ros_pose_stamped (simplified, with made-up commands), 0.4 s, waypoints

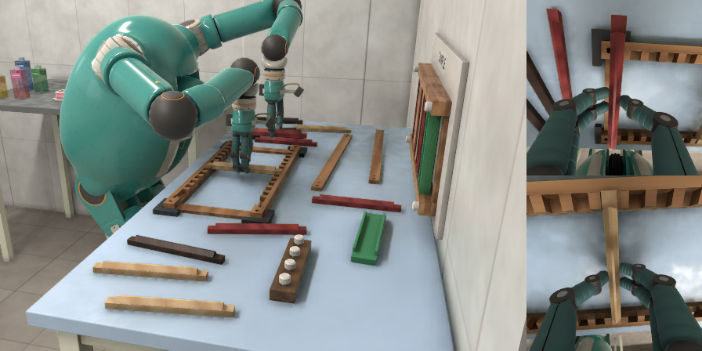R 356 -179 30, 0 -4 -100, 0 -100 4, 11, tips 0 -15 145, 12 13 146, -12 13 146. L 386 32 68, 0 0 -100, 0 -100 0, 11, tips 0 15 145, 12 -14 146, -12 -14 146. Base. Camera 680 -1344 458, -21 91 -35, 97 23 1
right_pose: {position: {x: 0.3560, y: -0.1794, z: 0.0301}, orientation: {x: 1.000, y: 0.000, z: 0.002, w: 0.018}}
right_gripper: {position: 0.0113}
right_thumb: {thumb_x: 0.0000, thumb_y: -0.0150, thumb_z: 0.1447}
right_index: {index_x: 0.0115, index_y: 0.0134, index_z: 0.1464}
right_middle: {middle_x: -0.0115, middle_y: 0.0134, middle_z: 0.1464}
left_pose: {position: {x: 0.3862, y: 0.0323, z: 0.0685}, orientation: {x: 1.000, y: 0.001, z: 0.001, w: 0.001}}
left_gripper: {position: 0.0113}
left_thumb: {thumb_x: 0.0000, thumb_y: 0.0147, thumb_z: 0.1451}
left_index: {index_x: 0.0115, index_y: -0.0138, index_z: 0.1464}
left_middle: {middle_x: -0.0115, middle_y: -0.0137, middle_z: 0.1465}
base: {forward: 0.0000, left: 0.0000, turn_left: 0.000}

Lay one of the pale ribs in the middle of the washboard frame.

right_pose: {position: {x: 0.3556, y: -0.1793, z: 0.0271}, orientation: {x: 1.000, y: 0.000, z: 0.002, w: 0.019}}
right_gripper: {position: 0.0000}
right_thumb: {thumb_x: 0.0000, thumb_y: -0.0077, thumb_z: 0.1423}
right_index: {index_x: 0.0115, index_y: 0.0074, index_z: 0.1444}
right_middle: {middle_x: -0.0115, middle_y: 0.0074, middle_z: 0.1444}
left_pose: {position: {x: 0.3861, y: 0.0323, z: 0.0686}, orientation: {x: 1.000, y: 0.002, z: 0.001, w: 0.002}}
left_gripper: {position: 0.0000}
left_thumb: {thumb_x: 0.0000, thumb_y: 0.0043, thumb_z: 0.1409}
left_index: {index_x: 0.0115, index_y: -0.0058, index_z: 0.1435}
left_middle: {middle_x: -0.0115, middle_y: -0.0057, middle_z: 0.1435}
